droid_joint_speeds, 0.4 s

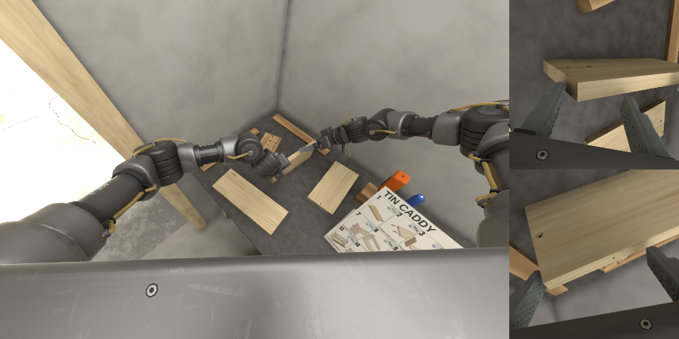R joints 78 42 -119 76 -14 15 96, 630 -261 128, 32 57 -76, -64 72 27, 107. L joints 58 0 -86 82 -51 -49 -7, 514 -117 119, 41 -34 -85, 35 -80 49, 60. Torso joints 863. Base. Camera 119 -3 764, 53 -2 -85, -3 -100 0

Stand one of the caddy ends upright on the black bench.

[-0.03, -0.01, 0.01, -0.03, 0.01, 0.01, -0.01, 0.04, -0.01, -0.01, -0.02, -0.03, 0.04, 0.01, -0.03, 0.47, -0.001, 0.000, 0.000, 0.000]
